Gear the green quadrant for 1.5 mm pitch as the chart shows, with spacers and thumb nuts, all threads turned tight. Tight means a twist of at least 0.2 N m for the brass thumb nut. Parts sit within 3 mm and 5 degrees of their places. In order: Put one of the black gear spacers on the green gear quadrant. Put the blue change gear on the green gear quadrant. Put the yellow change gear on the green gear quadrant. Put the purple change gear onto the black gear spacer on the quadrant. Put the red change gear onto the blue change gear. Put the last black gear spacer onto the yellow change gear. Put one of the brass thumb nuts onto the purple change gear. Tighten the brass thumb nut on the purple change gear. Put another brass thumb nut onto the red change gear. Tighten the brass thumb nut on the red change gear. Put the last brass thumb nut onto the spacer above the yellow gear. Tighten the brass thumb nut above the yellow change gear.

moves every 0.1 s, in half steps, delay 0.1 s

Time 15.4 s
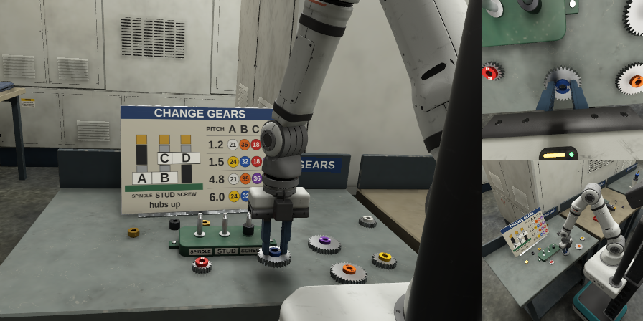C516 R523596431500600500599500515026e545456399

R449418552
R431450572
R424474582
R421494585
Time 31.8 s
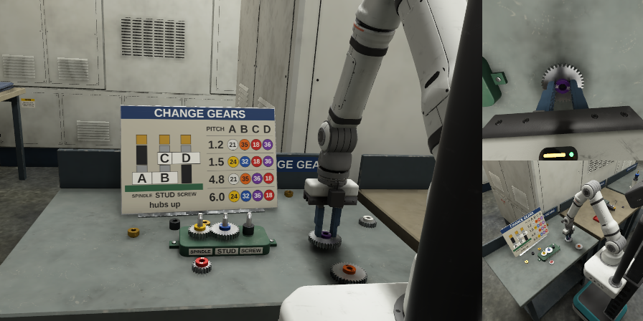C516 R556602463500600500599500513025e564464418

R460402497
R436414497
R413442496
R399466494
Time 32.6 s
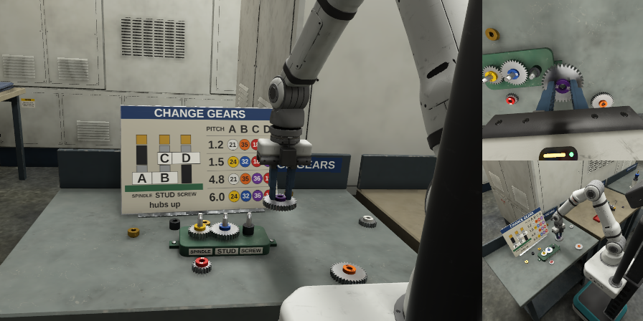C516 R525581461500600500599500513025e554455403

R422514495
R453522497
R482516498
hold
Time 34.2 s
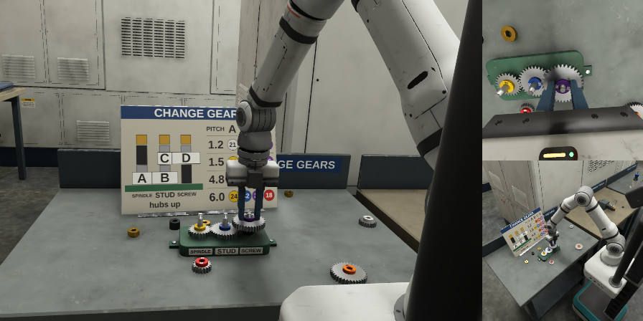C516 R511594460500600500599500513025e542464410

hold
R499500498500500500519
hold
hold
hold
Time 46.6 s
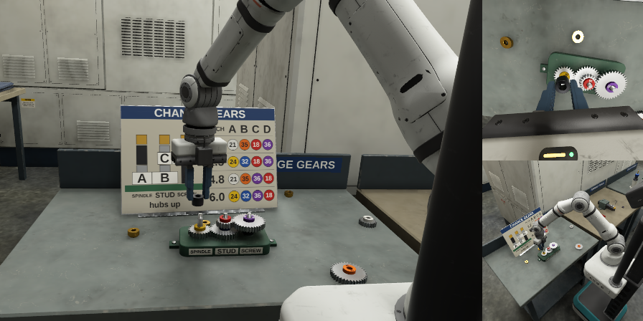C516 R483583457500600500593500538025e530466405

hold
hold
hold
hold
R500512500
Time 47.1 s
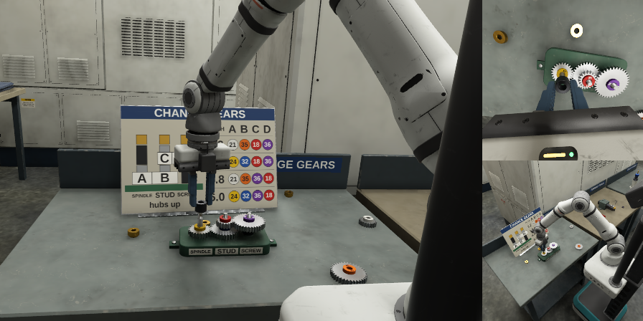C516 R484585456500600500593500538025e530465404

R499524498
R499530498
R500530500
R500528500
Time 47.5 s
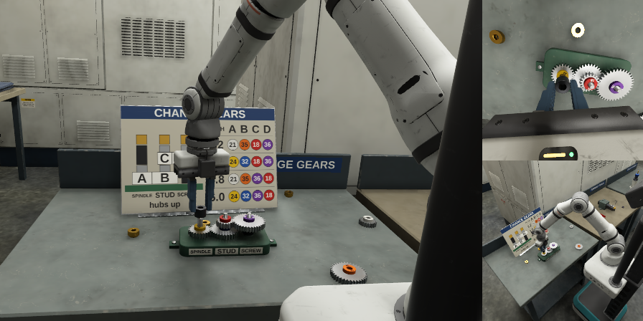C516 R484589456500600500593500538025e529467406

R500528500
R500520500
hold
hold
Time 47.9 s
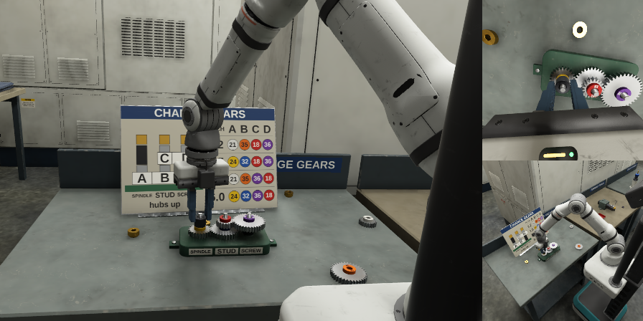C516 R484594456500600500593500538025e527470408

R500500500500500500519
hold
hold
hold
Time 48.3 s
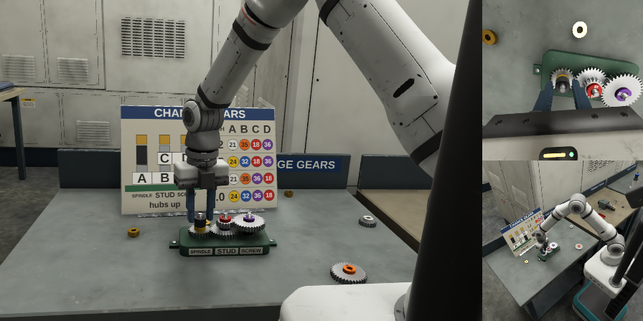C516 R484595456500600500593500538036e527470408

hold
hold
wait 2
R500478500500498500500
R500456503500490500500
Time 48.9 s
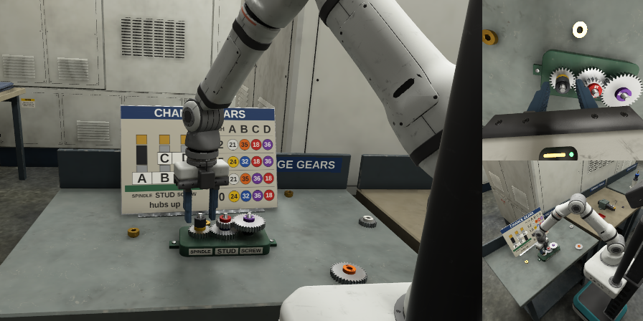C516 R484594456500600500593500538044e527470408

R501448514500458500500
R503460528500422500500
R501482536498400501500
R501498539498394501500
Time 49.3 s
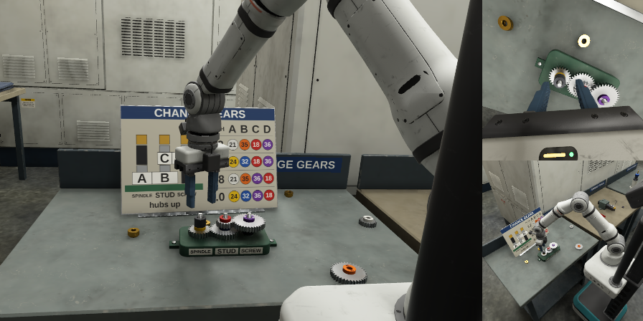C516 R484585460500600500573500568044e530467406

R501510536500392500500
R501514536500392500500
R503516538500392500500
R503516538500392503500
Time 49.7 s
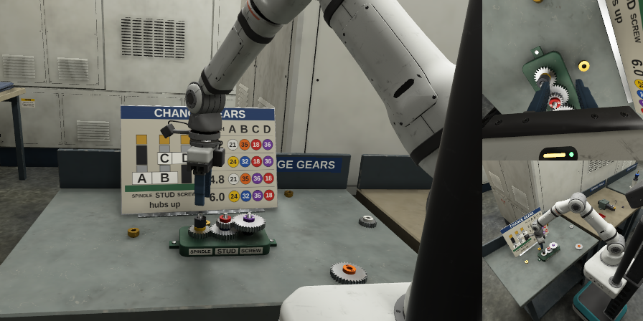C516 R484587467500600500507500600044e530470410

R503520538500392503500
R501524536501392502500
R501532536500394500500
R502540533500400500500
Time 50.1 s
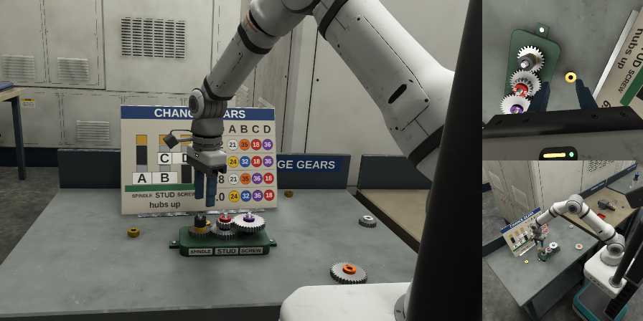C516 R485592475500600500437500578044e529475416

R502546526500424500500
R502544516501454502500
R501528504501480502500
R500510503
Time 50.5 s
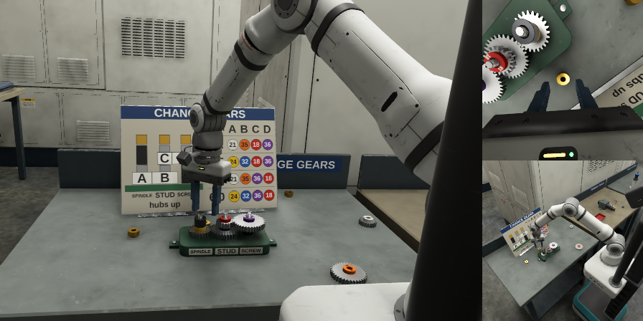C516 R485600479500600500409500542044e527482421

hold
R500500500500500500500
hold
hold
R499516498500500500497
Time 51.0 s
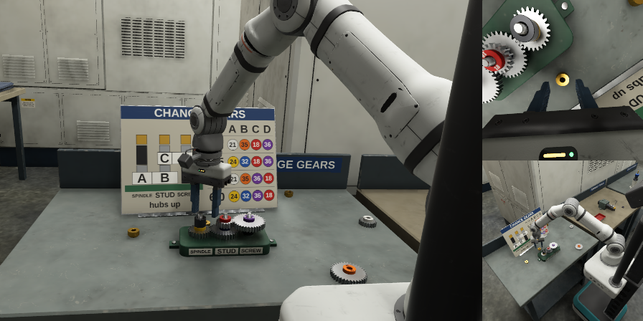C516 R485601479500600500409500541044e527483422

R499532498500500500492
R499540498
R500536500
R502522499
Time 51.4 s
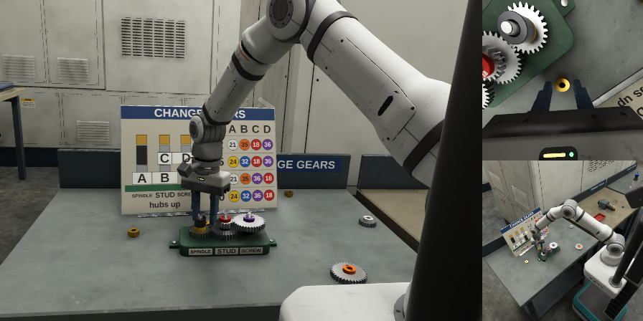C516 R485607479500600500409500541036e526486423

R500508500
hold
R500500500500500500481
hold
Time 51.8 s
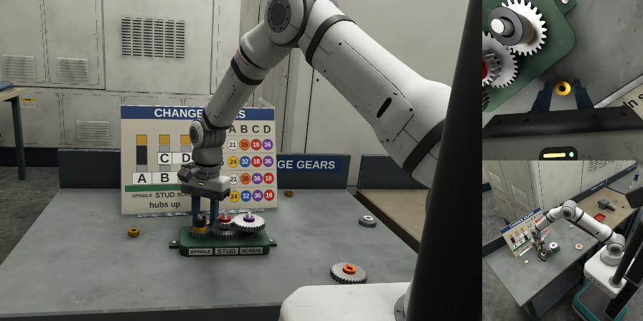C516 R485609479500600500409500541032e525488424

hold
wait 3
R500480500
R502456499
R505426496500496500500
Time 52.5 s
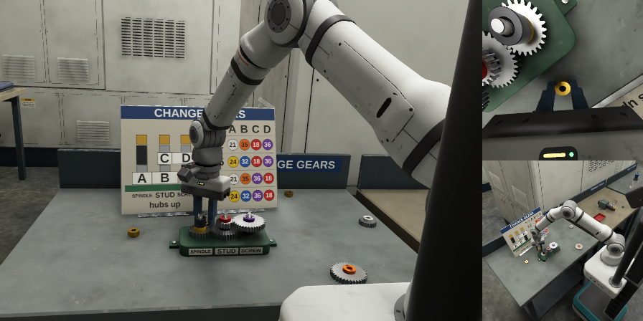C516 R485608479500600500409500541025e525487424

R513408491500490500500
R528404480500478500500
R547416466500462500500
R567442449500446500500
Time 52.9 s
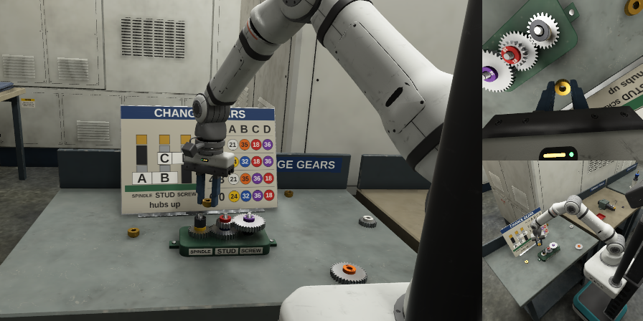C516 R487592477500600500406500534025e530476418

R580470440500436500500
R585492436499432498500
R581502441499436498500
R560514457499450498500
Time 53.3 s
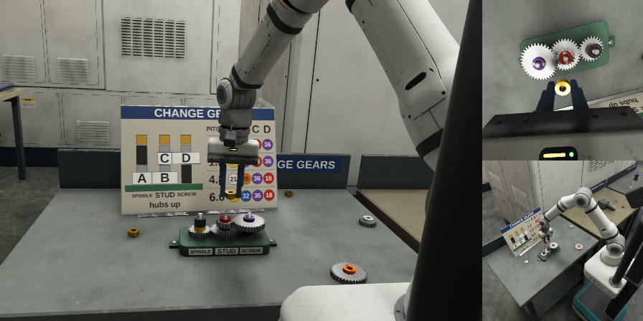C516 R502584466500600501400500493025e540463408

R537522473498470501500
R516518488498486501500
R505508496
hold
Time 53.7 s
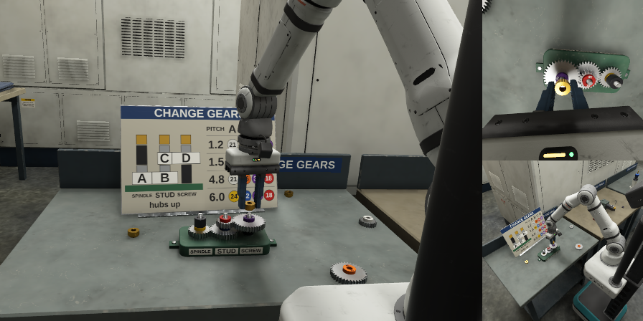C516 R511588460499600500405499468025e544460406

hold
hold
R500506500
R502512499
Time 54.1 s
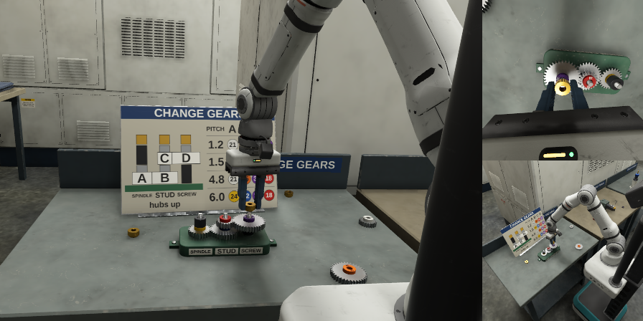C516 R511588460500600500405500468025e544460406

R502516499
R500512500
hold
hold
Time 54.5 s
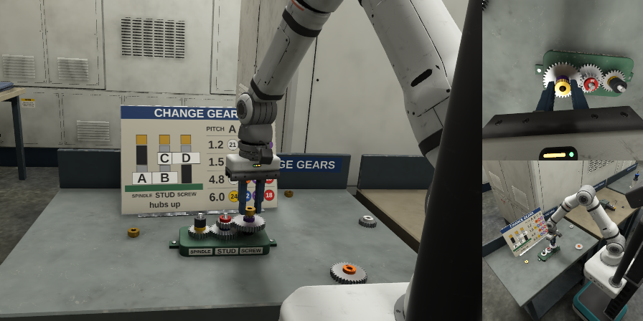C516 R511590460500600500405500468026e543462408

R500502500502534499500
R500502500502572499500
R500502500500600500500
R500502500499612498500
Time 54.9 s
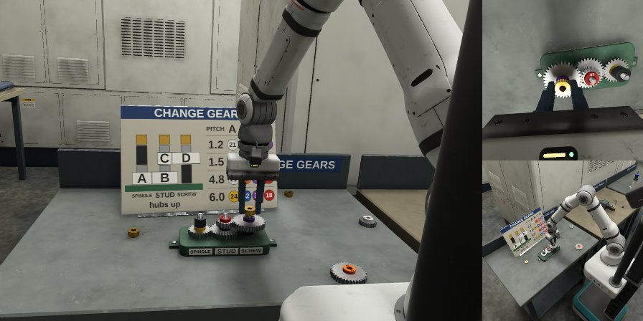C516 R511590460500600500400500499025e543461408

R500502500500620497500
R500500500500622497500
R500500500499622498500
R500500500499620498500
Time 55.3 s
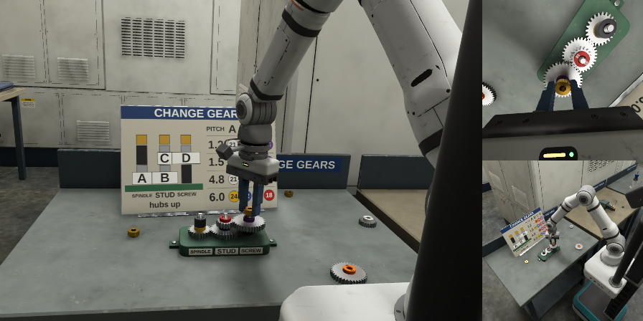C516 R511590460500600500431500572025e543462408

R500500500499620498500
R500500500499620498500
R500500500499620498500
R500500500499620498500
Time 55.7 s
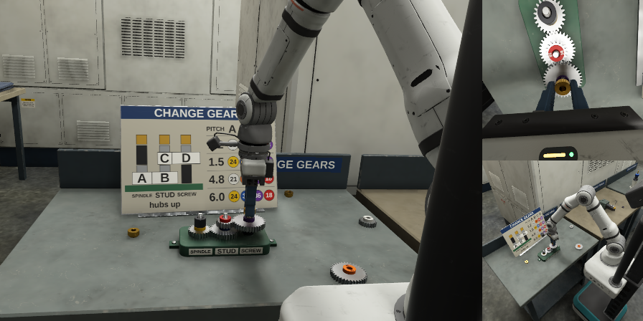C516 R511590460500600500517500599025e543462408

R502500499499620498500
R502500499499620498500
R502500499499620498500
R500500497499622498500
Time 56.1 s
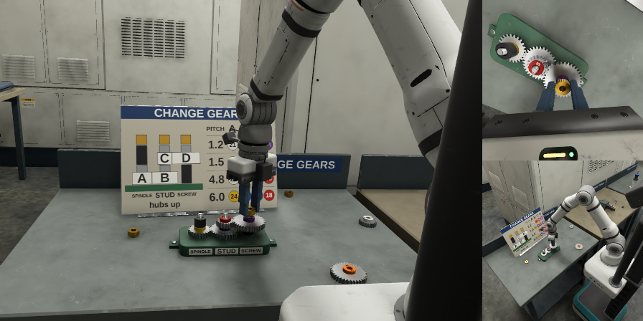C516 R511590460500600500578500562025e543462408

R500500497500622497500
R500500497500620497500
R499500498499620498500
R499500498499620498500
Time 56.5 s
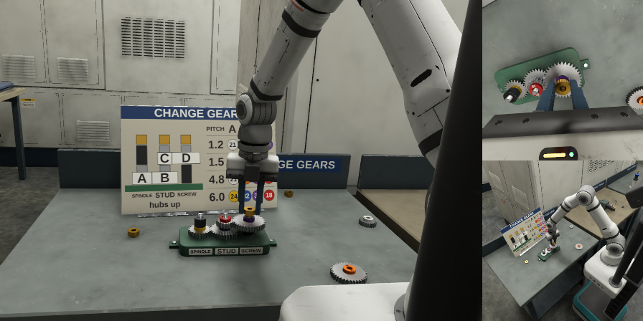C516 R511590460500600500599500484025e543462408

R499500498499620498500
R499500498500620497500
R499500498500620497500
R499500498499620498500
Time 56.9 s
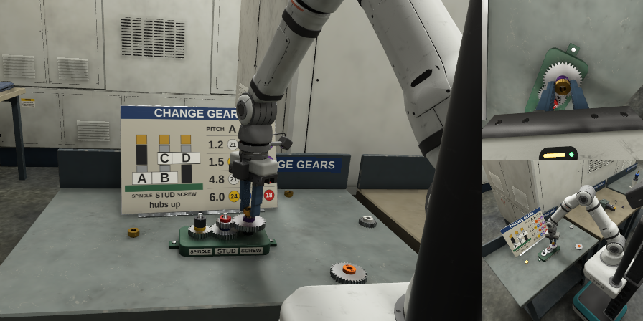C516 R511591460500600500554500416026e543462408

R499500498500620500500
R499500498500618500500
R499500498499610498500
R499500498502588499510
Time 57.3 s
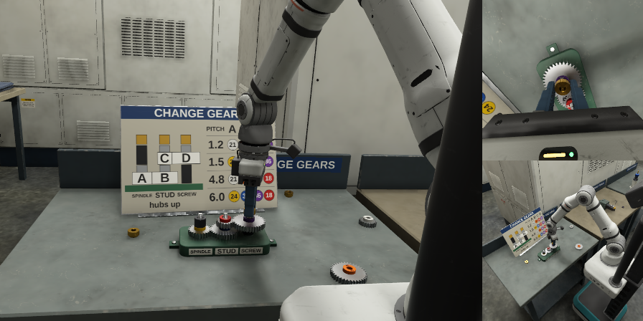C516 R511591460500600500475500403025e543462408

R499500498502522499508
R497500500500454500500
R498498501498406501500
R501498502498388501500
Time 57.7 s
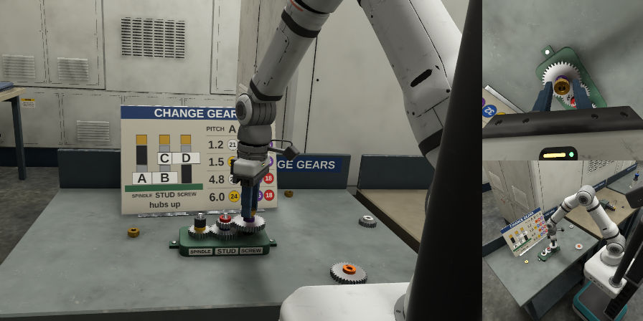C516 R511591460500600500472500404033e543462408

R502498499500382500500
R500500500500380500500
R499500498498380501500
R500500500498380501500
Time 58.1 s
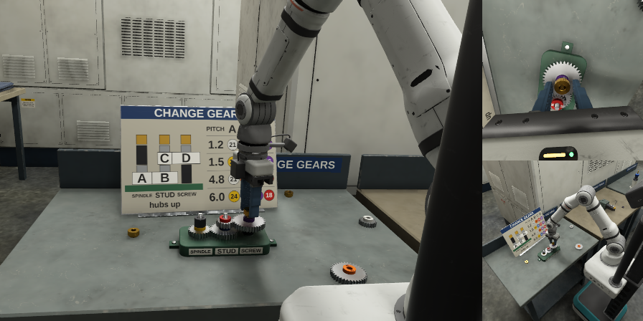C516 R511590460500600500551500414033e543462408

R500500500500380503500
R500500500500380503500
R500500500500380500500
R500500500500380500500
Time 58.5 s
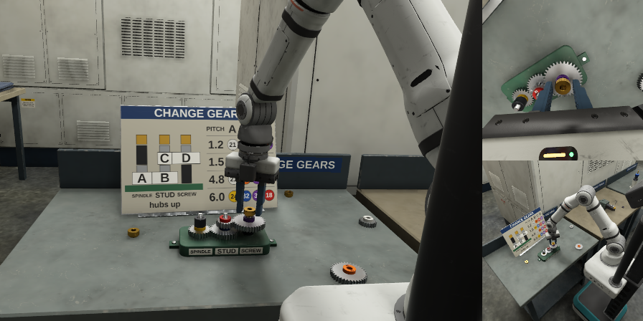C516 R511591460500600500598500480033e543462408

R500500500500380500500
R500500500498380501500
R500498500498380501500
R500498500500380500500
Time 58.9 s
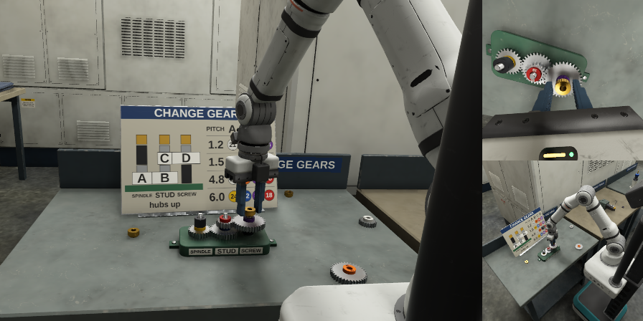C516 R511591460500600500581500559033e543462408

R502500499501380502500
R502500499501380502500
R500500500498380501500
R500498500500380500500
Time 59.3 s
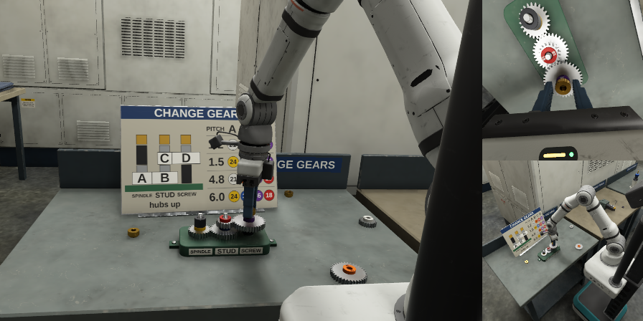C516 R511591460500600500511500599033e543462408

R500500500500380500500
R500500500500380500500
R500500500498380501500
R500500500498380501500
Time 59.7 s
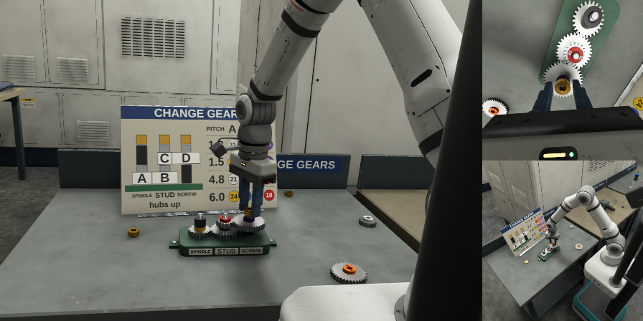C516 R511591460500600500434500575033e543462408

R502500499500380503500
R500500500501380502500
R500500500500390500500
R500498500500408500500
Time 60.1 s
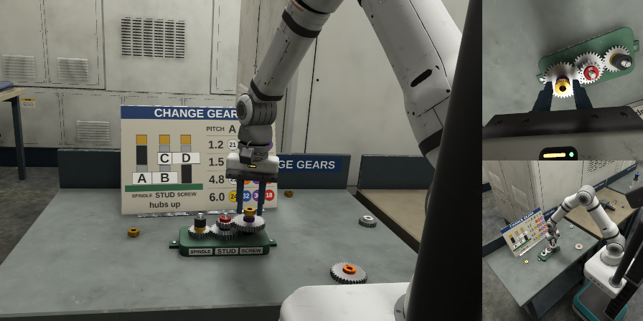C516 R511591460500600500400500501033e543462408

R500498500500444500500
hold
R499500498500496500500
hold
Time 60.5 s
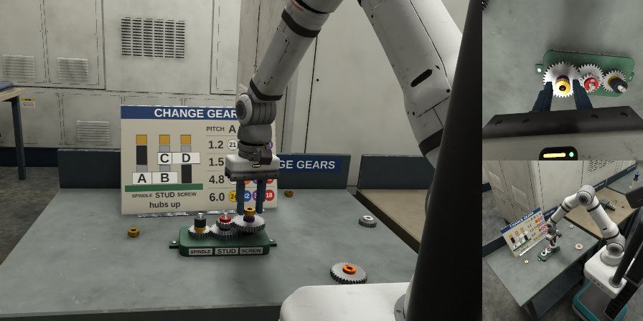C516 R511590460500600500405500468033e543462408

hold
R500500500500536500483
R500500500500572500500
R501500502500600500500
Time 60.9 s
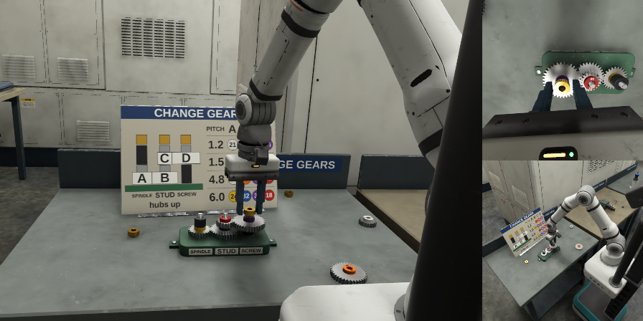C516 R511591460500600500401500483033e543462408

R500500500500612500500
R500500500502618499500
R500500500502620499500
R500500500500620500500
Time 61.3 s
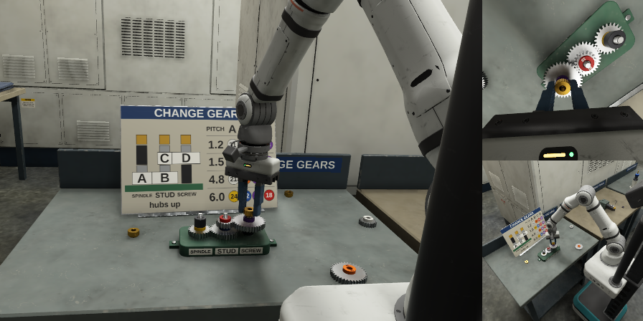C516 R511591460500600500417500556026e543462408

R500500500500620500500
R500500500499620498500
R500500500499620498500
R500500500500620497500
